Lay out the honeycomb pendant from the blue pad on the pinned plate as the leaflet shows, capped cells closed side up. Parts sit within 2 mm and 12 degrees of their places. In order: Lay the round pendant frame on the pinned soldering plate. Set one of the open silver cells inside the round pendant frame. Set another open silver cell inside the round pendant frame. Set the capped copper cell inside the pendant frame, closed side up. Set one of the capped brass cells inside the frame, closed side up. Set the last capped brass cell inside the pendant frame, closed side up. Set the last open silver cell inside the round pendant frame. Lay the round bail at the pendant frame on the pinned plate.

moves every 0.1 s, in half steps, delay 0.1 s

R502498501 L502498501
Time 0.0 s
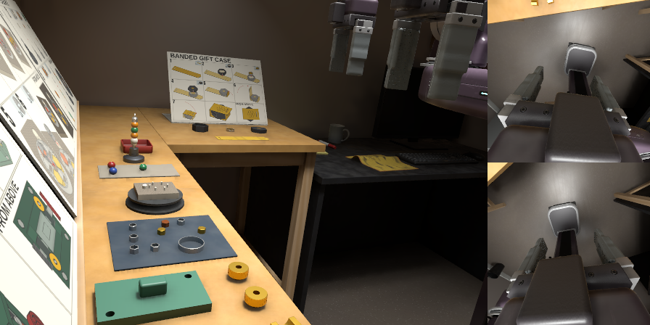C516 R551505446500600500490500599094e594397464 L552506366500600500490500600094e599398374

B504500504
B515500514
B528501527
B540502539
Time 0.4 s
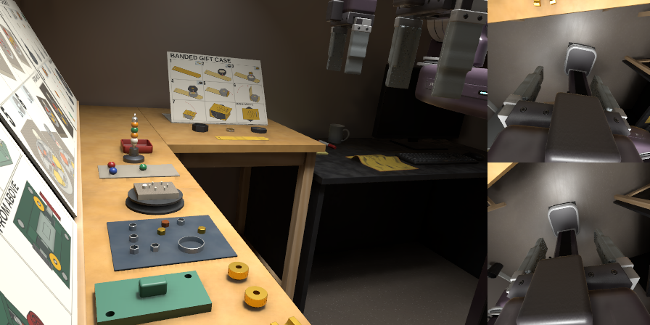C516 R548504444499600500487500599094e591397463 L552506364499600500487500599094e597398373

B549503547
B554503552
B554503552
B550502548
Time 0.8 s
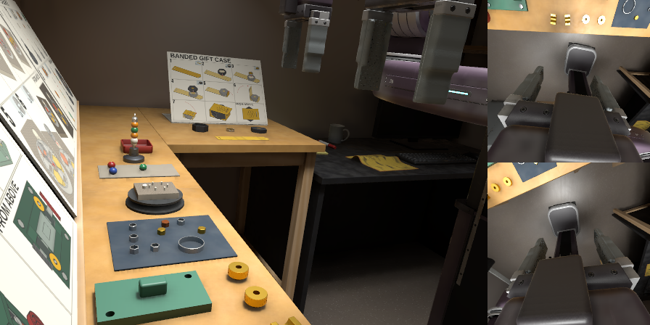C516 R522505426500600500473500596094e566397453 L538507348500600500473500596094e585398365

B541502540
B530502530
B517501517
hold
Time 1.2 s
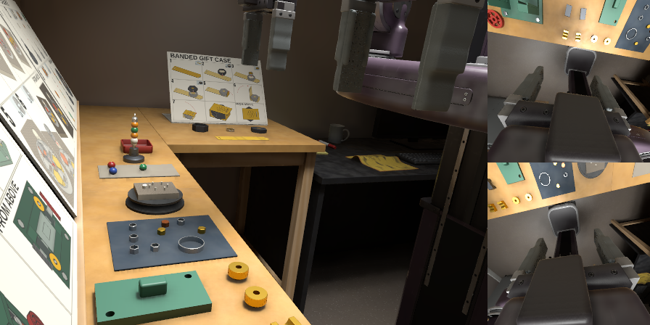C516 R507505411500600500462500593094e546396441 L531507334500600500463500593094e576398356

hold
hold
L498500501
hold
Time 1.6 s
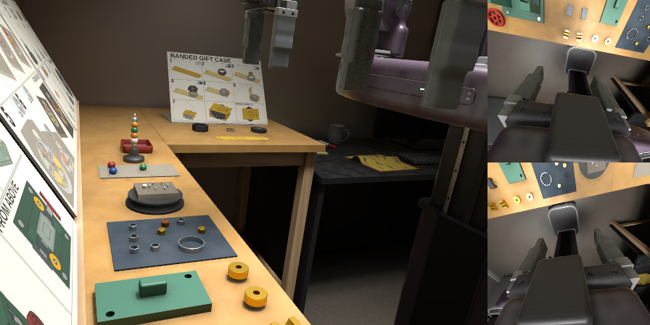C516 R509505411499600500462500593094e545397440 L533506335500600500462500593094e575398356

hold
hold
hold
R505498503
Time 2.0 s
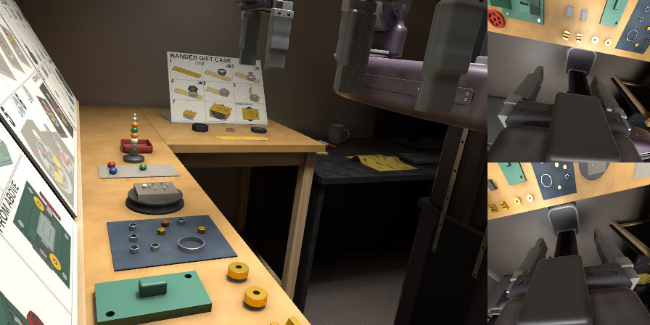C516 R507505411500600500462500593094e544397440 L532507334500600500462500593094e574398355

hold
R497506497
R491516490
R484532479500500500460
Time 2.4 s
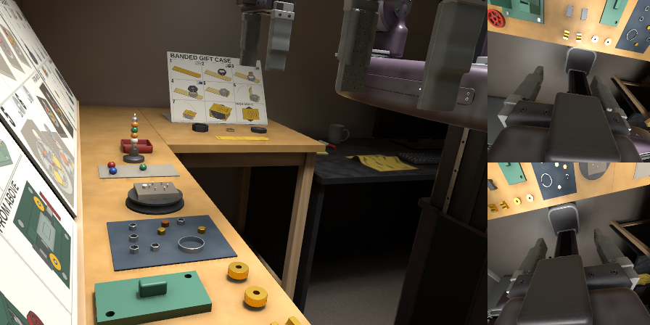C516 R507506410500600500462500593094e544397439 L532506334500600500462500593094e574398355

R477550467500500500460
R471564458500500500460
R466572455
R463574454499498502468
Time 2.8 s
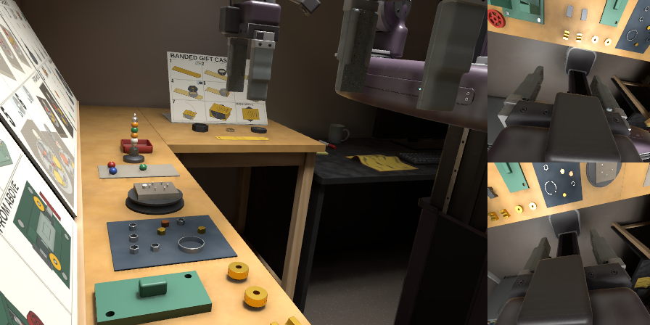C516 R500520401501600501462499593053e530407427 L532506334500600500462500593094e574398355

R466576455
R470580456
R471582460
R472584464
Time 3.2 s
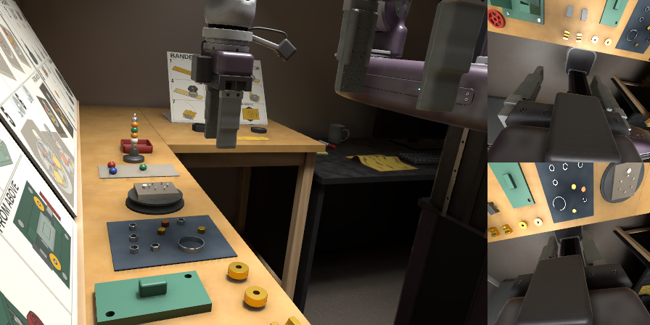C516 R493536392501600501461499592048e522418417 L532506334500600500462500593094e574398355

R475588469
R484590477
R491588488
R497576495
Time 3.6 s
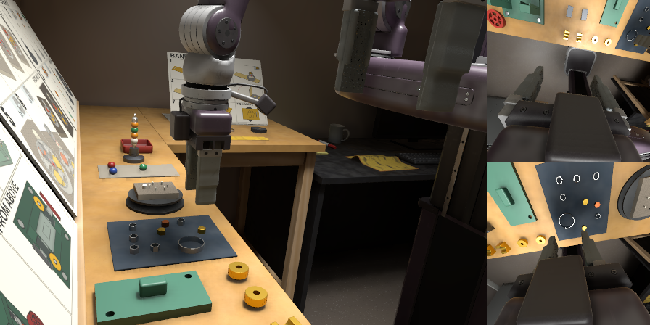C516 R489556386501600501461499592048e513435409 L532507334500600500462500593094e574398355

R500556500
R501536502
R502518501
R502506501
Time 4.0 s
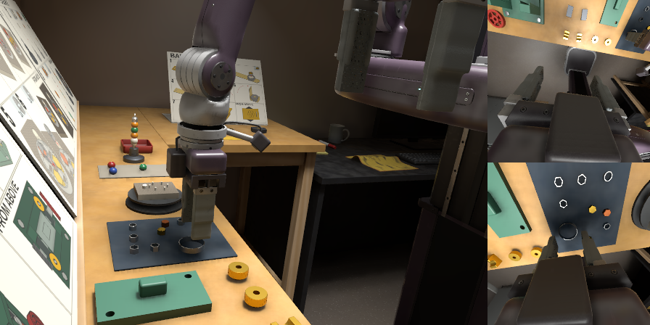C516 R488567385500600501461499592048e510447405 L532506334500600500462500593094e575398355

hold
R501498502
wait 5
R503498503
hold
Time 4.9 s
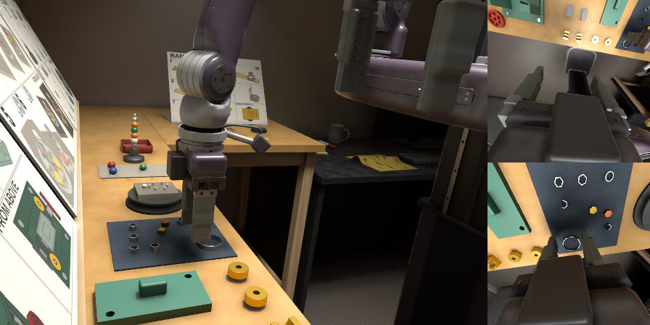C516 R488568385500600500461500592048e510448405 L532506334500600500462500593094e574398355

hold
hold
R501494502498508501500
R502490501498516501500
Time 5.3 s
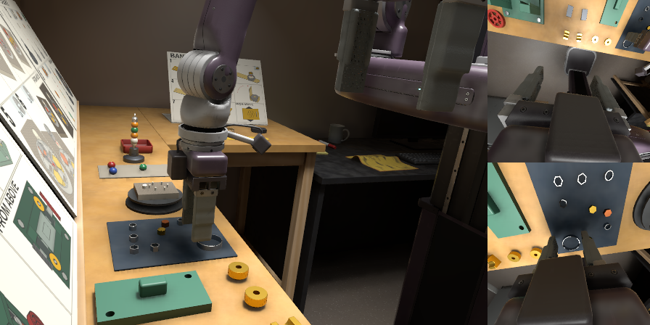C516 R488567385500600500462500593048e510447405 L532506334500600500462500593094e574398355

R507488504500524500500
R515488509500532500500
R522494513500534500500
R526500514500534500500
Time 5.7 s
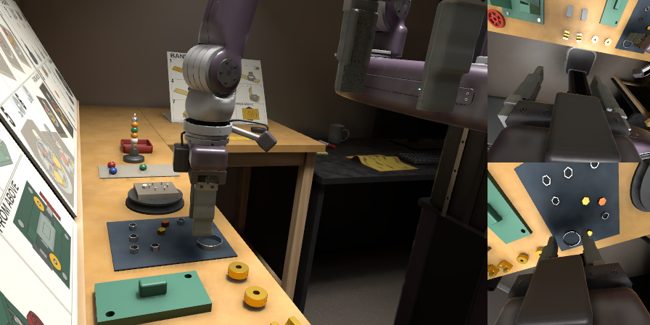C516 R490565386499600500482500598048e511445406 L532506334500600500462500593094e574398355

R521508511500536500500
R514516507499536498500
R507516504499534498500
R503512503500532500500
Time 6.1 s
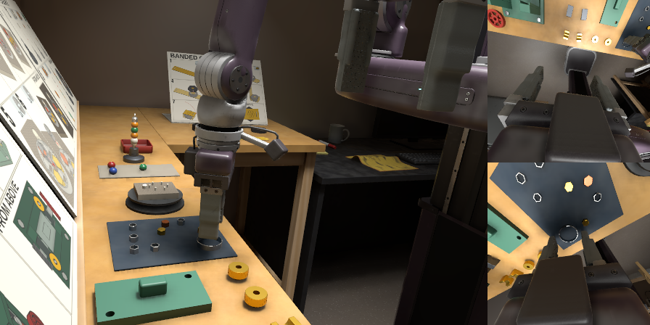C516 R494568388500600500512500599048e512446405 L532506334500600500462500593094e574398355

R501508502500520500500
R501506502500506500500
hold
hold
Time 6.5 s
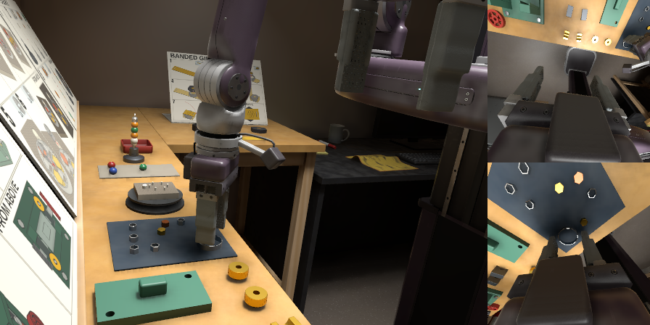C516 R494570388500600500521500598048e511448405 L532506334500600500462500593094e574398355

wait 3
R502508499
R501516498501500502500
R499514498
R501508502
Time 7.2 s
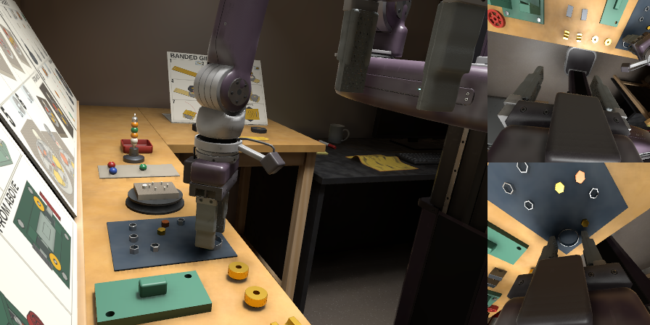C516 R494572388500600500521500598048e511450404 L532506334500600500462500593094e574398355

R501502502
hold
R502500501500500500489
hold
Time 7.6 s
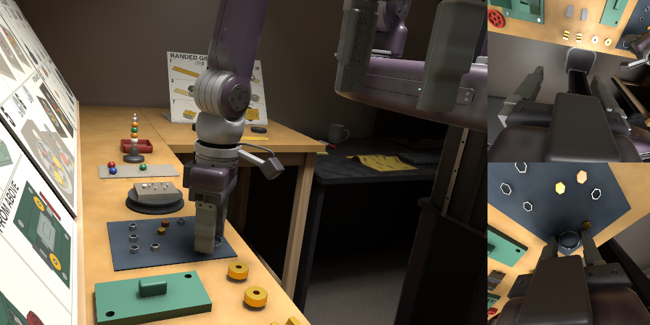C516 R494573388500600500521500598048e511451404 L532506334500600500462500593094e574398355

R501498502
hold
hold
hold
R502484501
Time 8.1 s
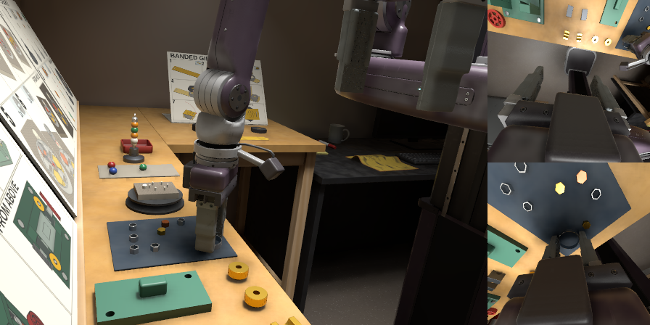C516 R494573388500600500521500598040e511451404 L532507334500600500462500593094e574398355

R501466502498496501500
R494446510500486500500
R486434524500476500500
R469446547500472500500
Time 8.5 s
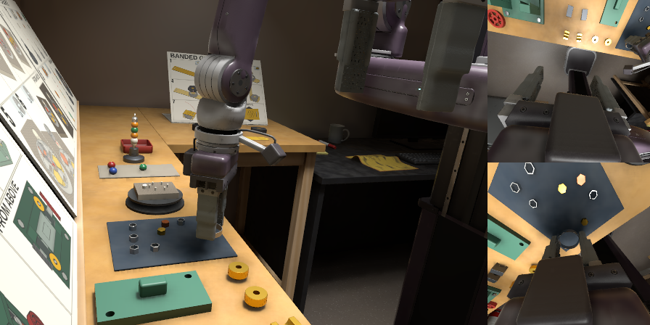C516 R493567388499600500516500599040e512445406 L532507334500600500462500593094e574398355

R452468568500472500500
R444484579502474499500
R442494581502474499500
R442498579500472500500
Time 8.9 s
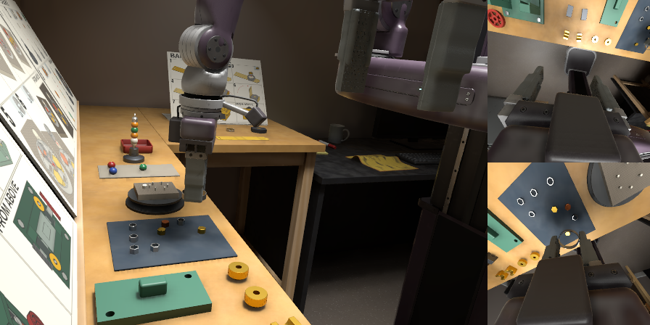C516 R484558402499600499495501600040e507437417 L532506334500600500462500593094e574398355

R442498581500472500500
R446500578502472499500
R450506571502474501500
R466516552502476501500
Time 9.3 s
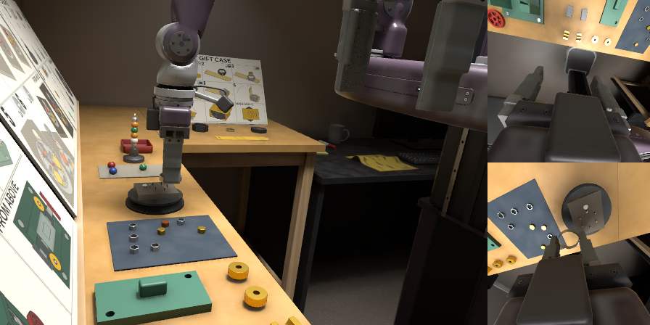C516 R471558419500600499474501597040e499438430 L532506334500600500462500593094e574398355

R481524530501482502500
R491520513501490502500
R499510504
hold
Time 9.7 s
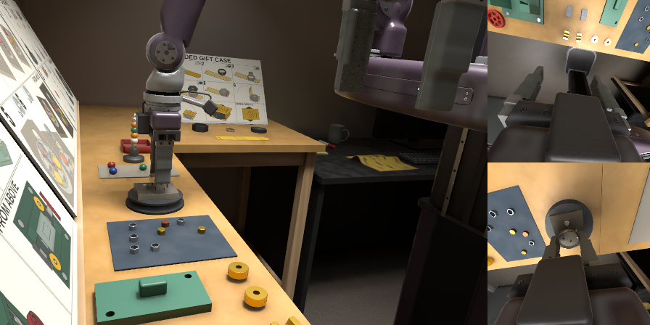C516 R466563426500600499462501592040e495443435 L532506334500600500462500593094e574398355

hold
hold
hold
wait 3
R502498499
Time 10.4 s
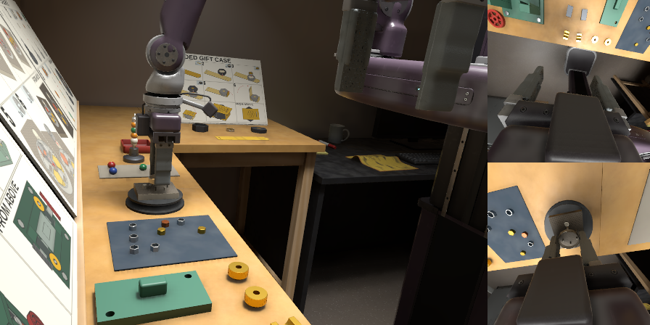C516 R465563426500600500462500592040e495443435 L532506334500600500462500593094e574398355

hold
R502498499
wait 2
R502500501
hold
R501502502
R501504502
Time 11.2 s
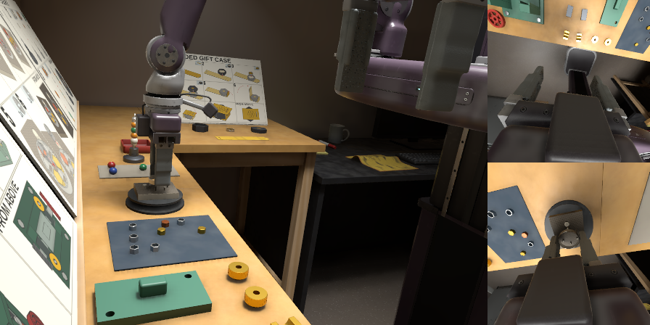C516 R466563426500600500462500592040e495444435 L532506334500600500462500593094e574398355

R502504501
R502502499
R502502499
R502502501
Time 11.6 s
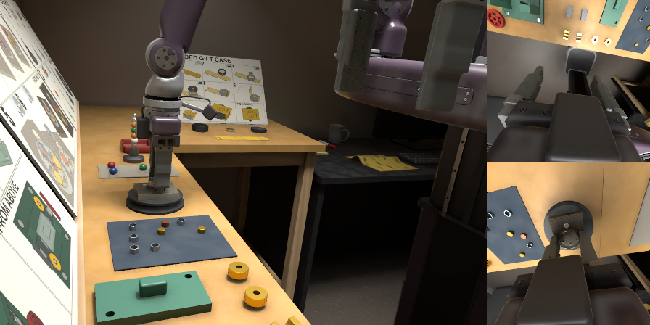C516 R465564426500600500462500592040e495445435 L532506334500600500462500593094e574398355

R502502501
hold
hold
hold
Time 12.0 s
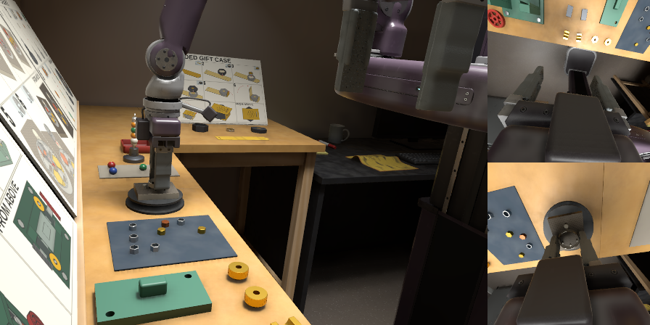C516 R465565426500600500462500592040e495445435 L532506334500600500462500593094e574398355

R502502499
R502504499
R502504499
R502502499500500500508
hold
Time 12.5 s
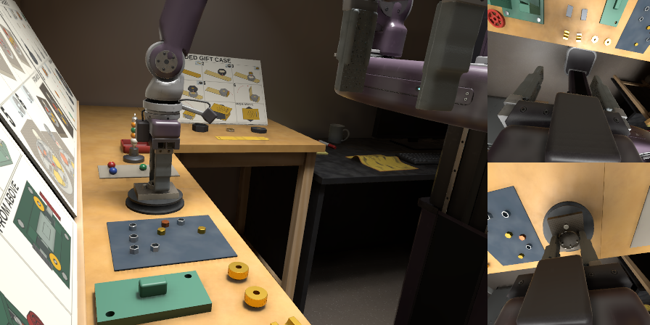C516 R465566426500600500462500592040e494446435 L532506334500600500462500593094e574398355

hold
hold
R502498501
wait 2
R501482496
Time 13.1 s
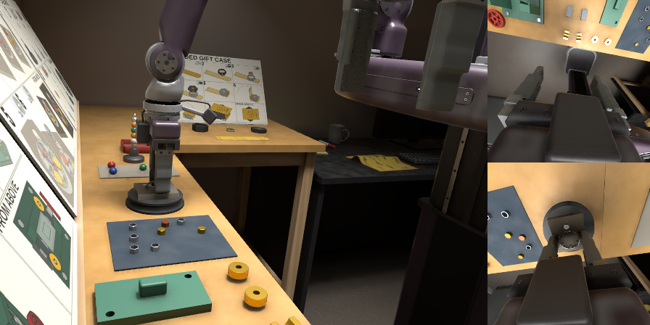C516 R465566426500600500462500592048e494446435 L532506334500600500462500593094e574398355

R504468484
R511472454
R515482422500502500470
R516490401
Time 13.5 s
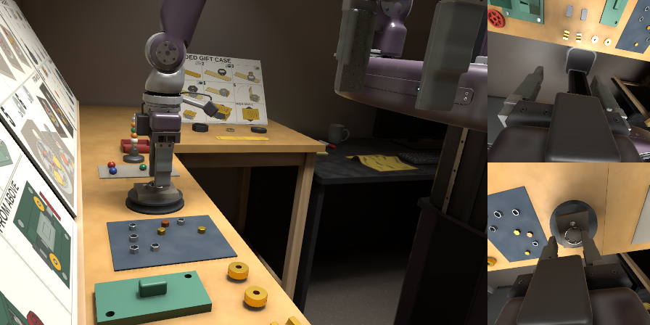C516 R466562422500600500462500592048e496443432 L532506334500600500462500593094e574398355

R520496394
R519500392
R518502392498502501500
R519512398
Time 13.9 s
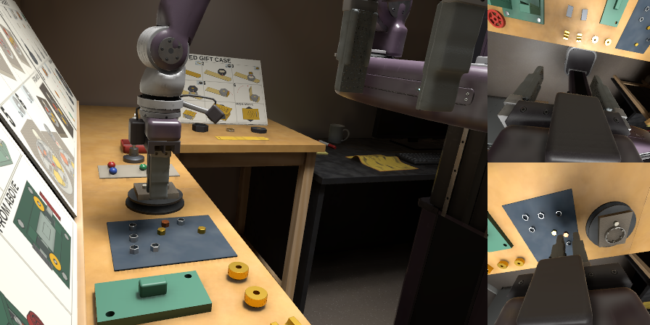C516 R470560399499600500463499593018e502444418 L532507334500600500462500593094e574398355

R516524411
R513538445499502498500
R505542478
R501530498498500501500
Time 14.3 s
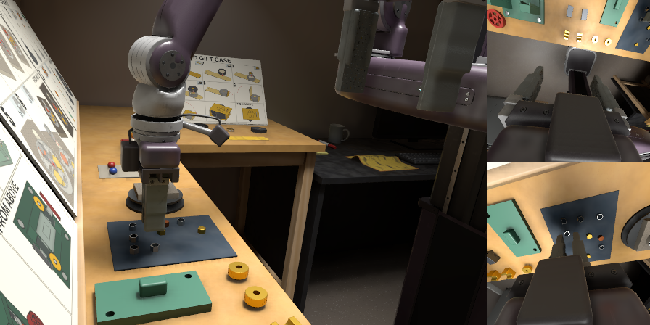C516 R473566380500600501464499593018e505453407 L532506334500600500462500593094e574398356

R501514504
hold
R502500501
hold
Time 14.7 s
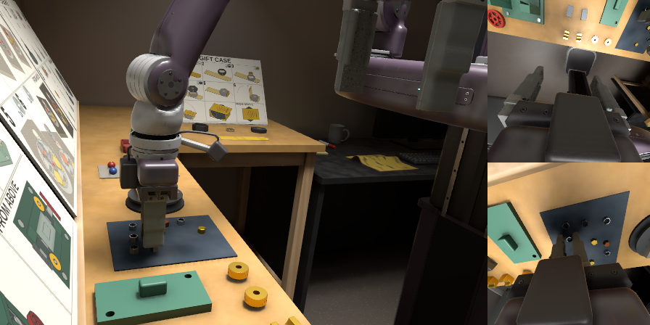C516 R473570379500600500464500593018e505457406 L532506334500600500462500593094e575398355

hold
hold
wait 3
R501498504
hold
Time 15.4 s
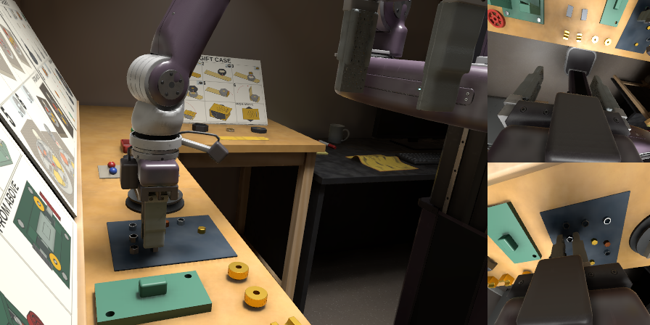C516 R473570379500600500464500593018e505457406 L532506334500600500462500593094e574398355

hold
hold
R501504502
R499508502
R501508502
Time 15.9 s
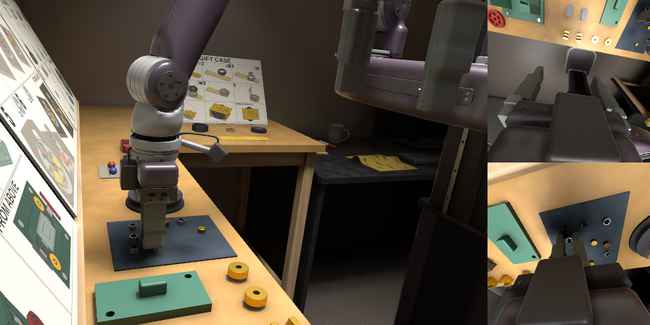C516 R473571380500600500464500593018e505458406 L532506334500600500462500593094e574398355

R501506502
R501502502498498501500
hold
R502498501500500500500
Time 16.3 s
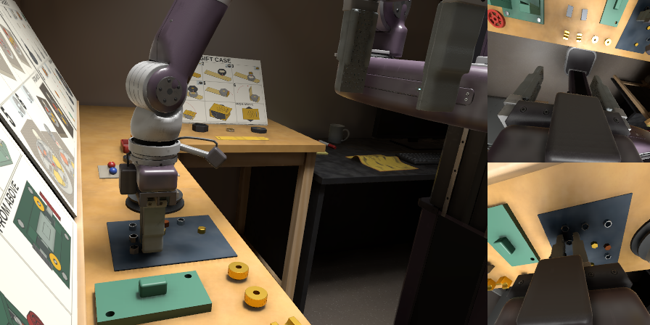C516 R473572380500600499463500593018e504459406 L532506334500600500462500593094e574398355

hold
R502500501500500500490
hold
R501498502
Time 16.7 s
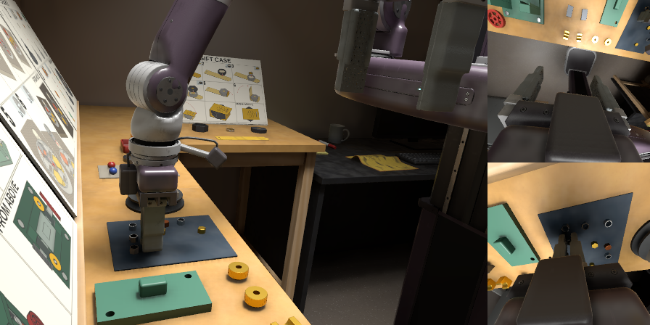C516 R473573380500600500464500593011e504459406 L532506334500600500462500593094e574398355

hold
R501498502500500500497
R502498501500500500504
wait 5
R501480502
R501460504
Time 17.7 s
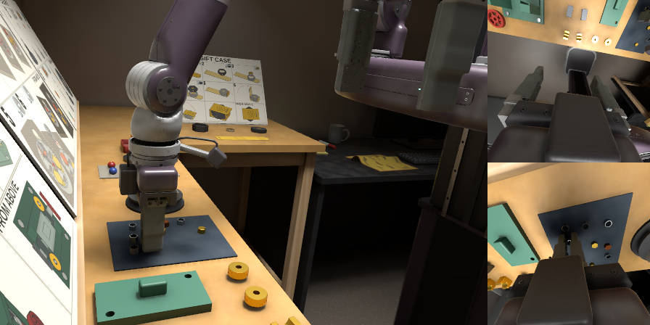C516 R473572380500600500464500593011e504459406 L532506334500600500462500593094e574398355

R498442523
R493432545500498500500
R489448575
R486474599
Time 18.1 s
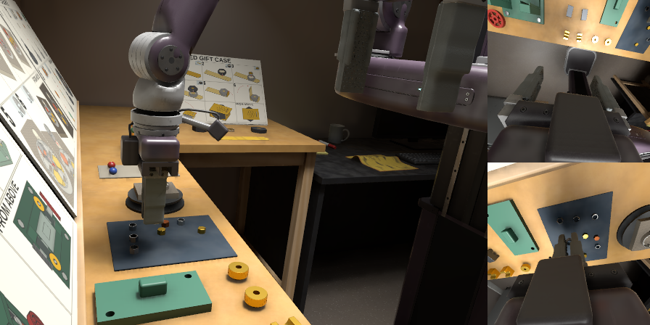C516 R472561384499600499463501593011e505448410 L532507334500600500462500593094e574398355

R482490608
R482496608502498499500
R484500605
R484504599
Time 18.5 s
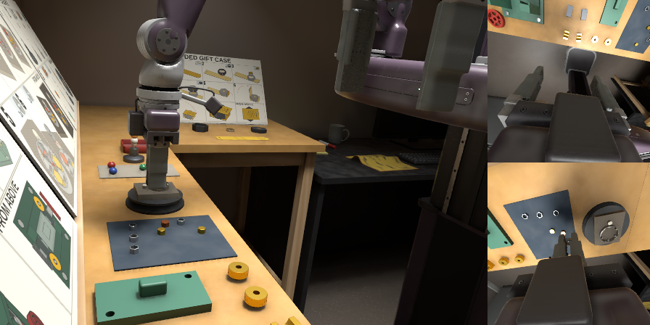C516 R468558406500600499462501593011e500441423 L532506334500600500462500593094e574398355

R490516575
R495524543
R499520519
R500510506
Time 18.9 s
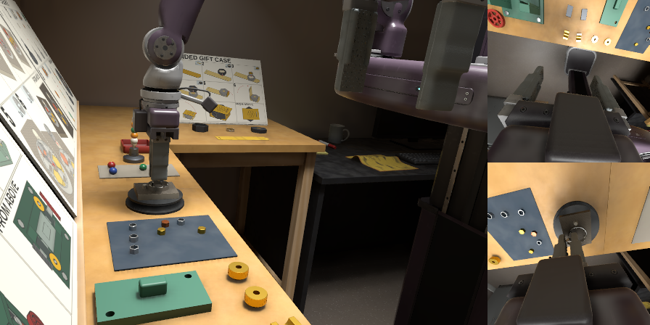C516 R465561423500600499462501592011e496443433 L532506334500600500462500593094e574398355

R501502502500498500500
hold
hold
hold
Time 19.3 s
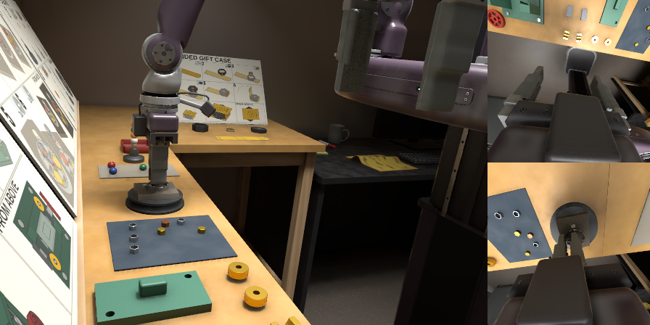C516 R465562423500600500461500592011e496444433 L532506334500600500462500593094e574398355

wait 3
R504498499
hold
R502498499
hold
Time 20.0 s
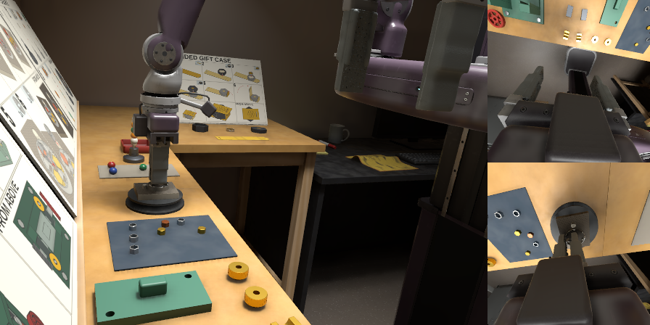C516 R465562423500600500461500592011e496444433 L532506334500600500462500593094e574398355

hold
R500502500
R501504502
R502504501
R502504501
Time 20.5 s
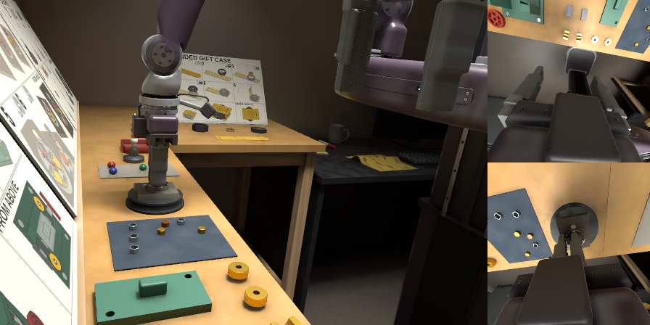C516 R465563423500600500461500592011e496444433 L532506334500600500462500593094e574398355

hold
hold
R502498499
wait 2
R502500499
R502502499
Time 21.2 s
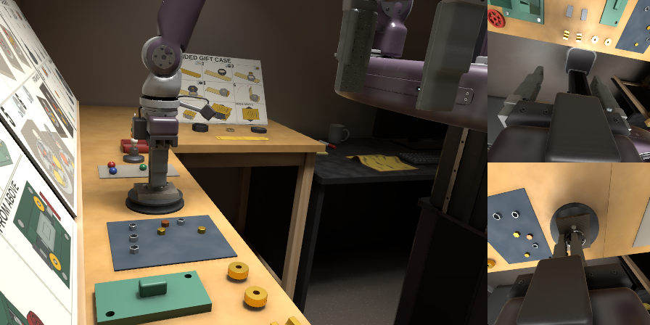C516 R465564423500600500461500592011e495445433 L532506334500600500462500593094e574398355

hold
R502500501500500500510
R502500501500500500507
hold
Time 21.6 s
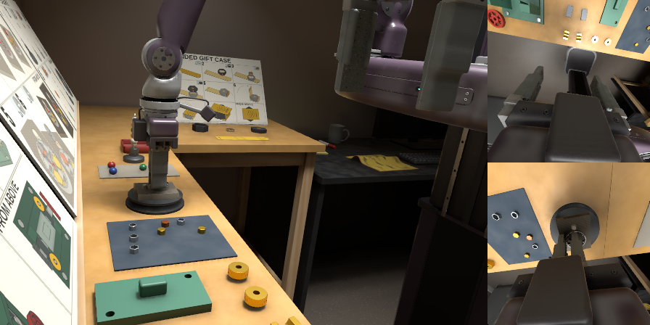C516 R465565423500600500461500592022e495446433 L532506334500600500462500593094e574398355

R500498500
hold
hold
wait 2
R502486491500504500500
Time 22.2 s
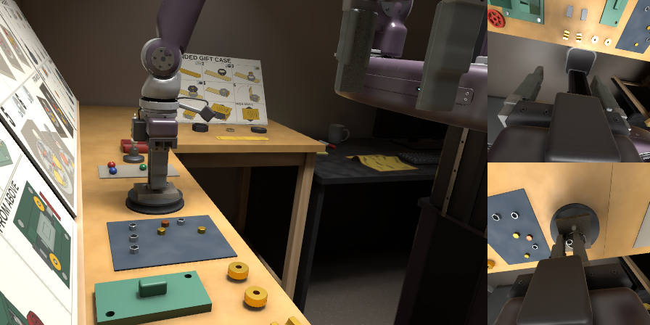C516 R465565423500600500461500592018e495446433 L532506334500600500462500593094e574398355

R502474477500506500500
R499480447501510502500
R497492416500516500500
R496498398500518500500
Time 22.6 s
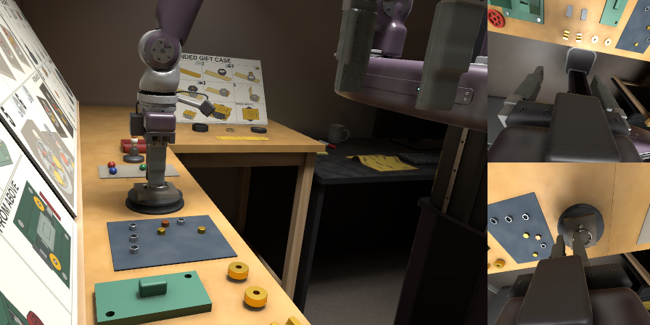C516 R465561417500600500465500594018e497444429 L532506334500600500462500593094e574398355

R495504394500516500500
R496512396498516501500
R496522406498518501500
R499534440498516501500
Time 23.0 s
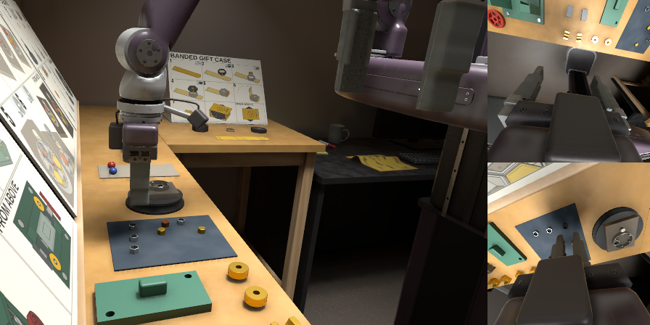C516 R463562394500600501478500598018e500450416 L532507334500600500462500593094e574398356

R501538473499512502500
R500526492
R500512500498502501500
hold
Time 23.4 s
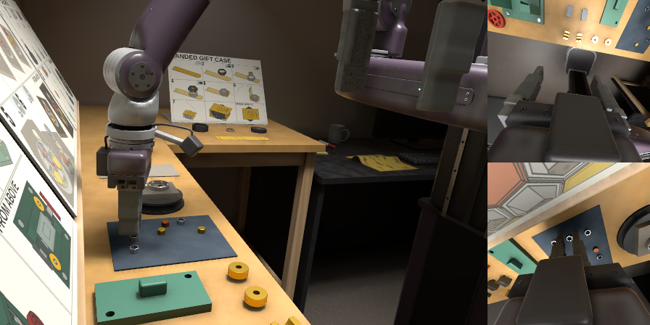C516 R463569385500600501487499599018e500460411 L532506334500600500462500593094e575398356

hold
hold
hold
hold
R502506501
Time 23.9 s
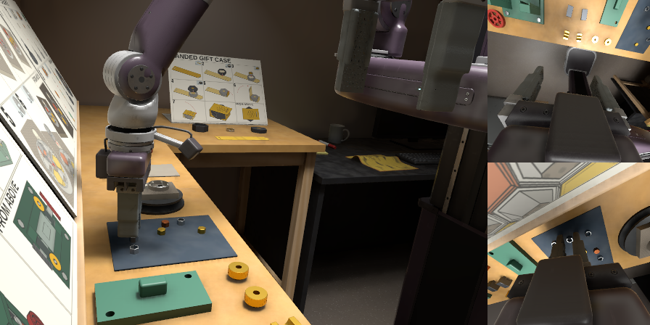C516 R463570385500600500487500599018e500460411 L532506334500600500462500593094e575398355

R502510501
R502508501
R502506501
hold
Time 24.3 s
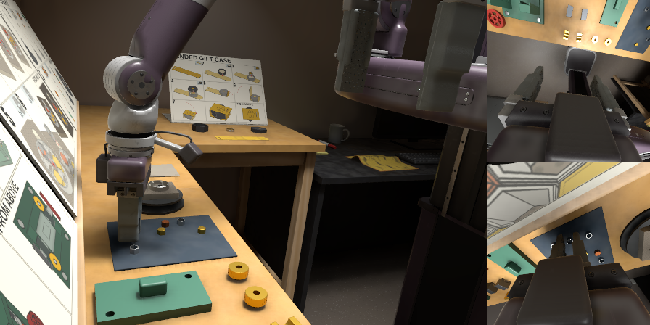C516 R463572385500600500487500599018e500462411 L532506334500600500462500593094e575398355

R501500502
R501498502500500500489
hold
hold
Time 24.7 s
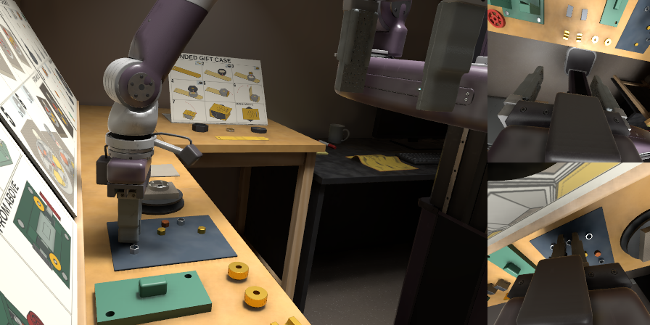C516 R463572385500600500487500599010e500462411 L532506334500600500462500593094e575398355

hold
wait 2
R502482501498498501500
R501462504500496500500
R504442522500492500500
